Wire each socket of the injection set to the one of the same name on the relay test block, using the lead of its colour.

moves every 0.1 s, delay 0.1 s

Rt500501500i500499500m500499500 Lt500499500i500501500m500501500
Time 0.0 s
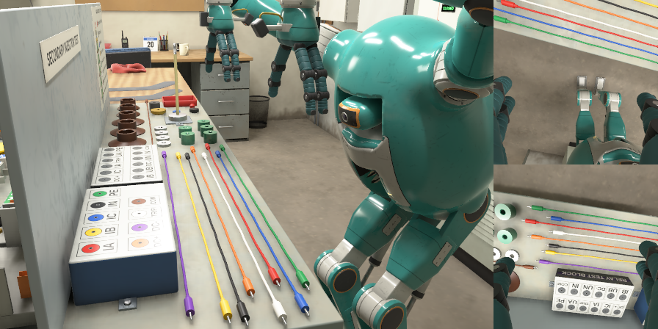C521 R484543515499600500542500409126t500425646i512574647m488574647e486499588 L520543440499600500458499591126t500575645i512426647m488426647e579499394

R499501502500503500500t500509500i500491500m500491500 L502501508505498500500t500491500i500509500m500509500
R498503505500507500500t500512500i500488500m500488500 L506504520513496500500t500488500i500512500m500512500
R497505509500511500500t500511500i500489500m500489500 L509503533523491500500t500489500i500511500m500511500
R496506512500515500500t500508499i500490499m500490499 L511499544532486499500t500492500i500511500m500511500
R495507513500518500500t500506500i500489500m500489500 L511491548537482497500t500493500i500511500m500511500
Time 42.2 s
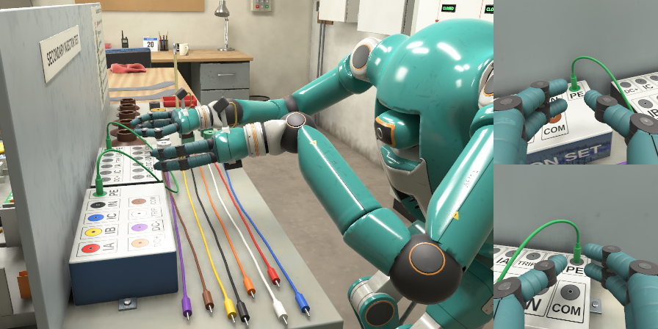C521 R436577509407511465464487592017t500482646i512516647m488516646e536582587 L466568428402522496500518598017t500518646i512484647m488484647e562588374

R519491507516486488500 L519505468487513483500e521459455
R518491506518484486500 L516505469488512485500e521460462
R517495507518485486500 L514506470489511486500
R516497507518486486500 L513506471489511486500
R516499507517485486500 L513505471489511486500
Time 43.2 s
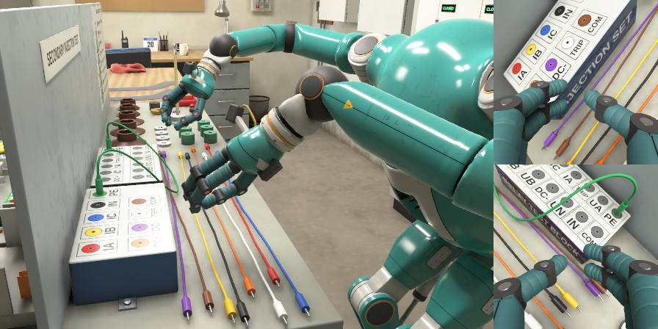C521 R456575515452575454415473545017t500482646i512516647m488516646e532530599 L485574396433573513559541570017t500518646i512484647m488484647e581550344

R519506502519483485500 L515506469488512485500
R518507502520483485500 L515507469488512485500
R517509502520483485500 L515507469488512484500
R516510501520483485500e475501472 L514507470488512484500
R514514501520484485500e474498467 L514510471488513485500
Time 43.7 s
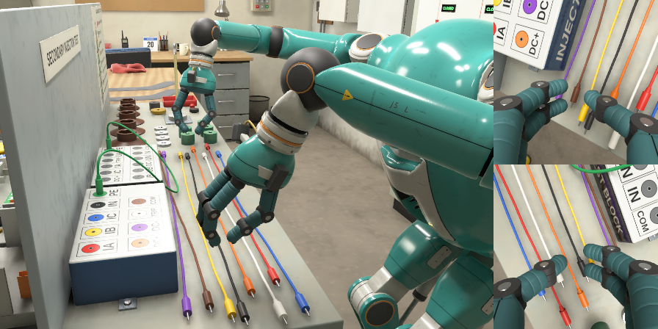C521 R467579516489596476401490507017t500482646i512516647m488516646e520533588 L494578379459591507583534545017t500518646i512484647m488484647e583542342

R510517500519485486500 L513514473488512485500
R505518500512490491500 L508519483491508489500
R501517500505496497500 L503524494495505493500
R500510501 L501516499497503497500
hold
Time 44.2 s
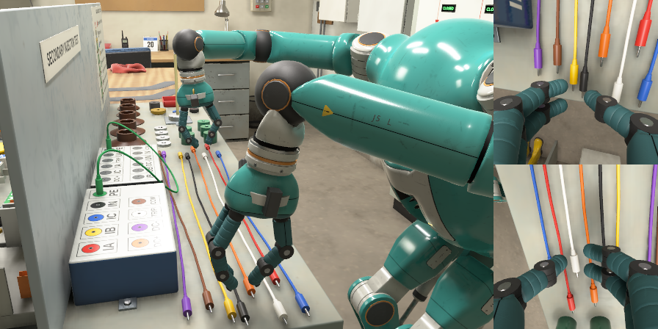C521 R472587517511599501402511486017t500482646i512516647m488516646e510535576 L500587368481598497595520524017t500518646i512484647m488484647e580543343

R500500500
hold
R499500501500500501500
R494500506498497509500
R487501511496495518500
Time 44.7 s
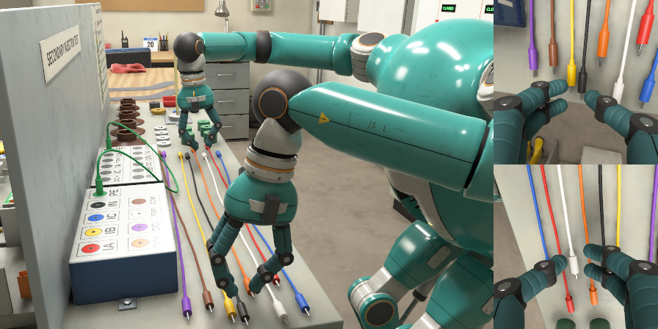C521 R471588517508600501401508485017t500482646i512516647m488516646e511535576 L500589368481598496595519523017t500518646i512484647m488484647e580543343

R482500515496494520500
R480500515497495516500
R486500510498497509500
R495500504
R499500500500500501500
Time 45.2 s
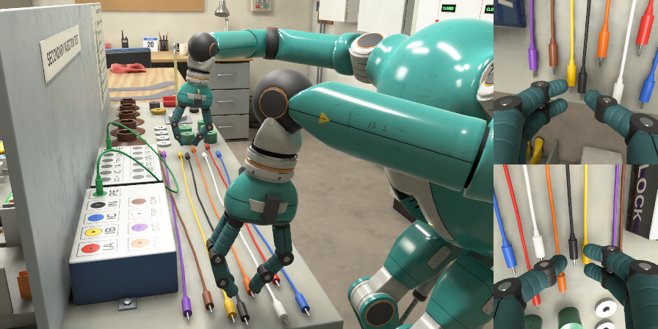C521 R463588524482598495404481477017t500482646i512516647m488516646e518534586 L500588368481598496595519523017t500518646i512484647m488484647e580543343

R500500500
hold
R500501500t500504500i500497500m500497500 L500501500t500497500i500503500m500503500
R499507499t500506498i500495498m500496499 L500507502500499500500t500494498i500505498m500504499
R499514499t500503500i500497500m500497500 L501514503t500497500i500503500m500503500
R499516499t500506498i500495499m500496499 L501516502500499500500t500494498i500505499m500504499
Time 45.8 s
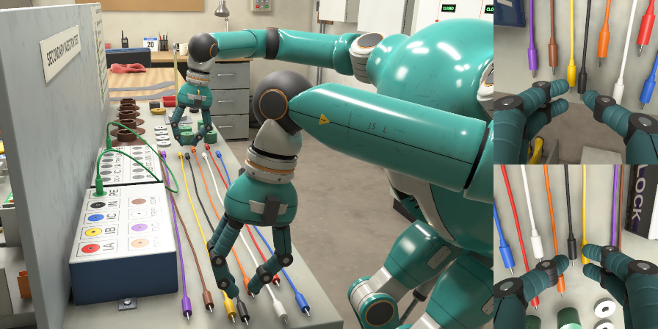C521 R462589524481598496404481477012t500485645i512514647m488514646e518534586 L500590369481598496595519523012t500515645i512486647m488486646e580544343

R500514500t500499501i500501501m500501501 L500514501t500501500i500499500m500499500
R500511500m500501501 L500511500i500499500m500499500
R501509500 L501509500t500503501
R506506501i500501500 L506505502t500501501
R509503503501500498500 L510503503500500498500i500499501
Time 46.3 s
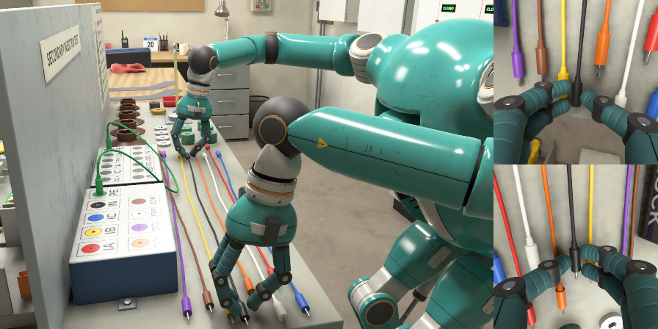C521 R462596523481598496404481477009t500486645i512513647m488512646e518537586 L500596369481598495595520524010t500514645i512488646m488487646e580546343

R503502502503500488500 L504503500503500488500
R496504500505500480500 L497504498505500480500m500501501
R494504497503499484500 L495506499504500484500
R498503498 L499506500
R502503500 L501503500m500501500
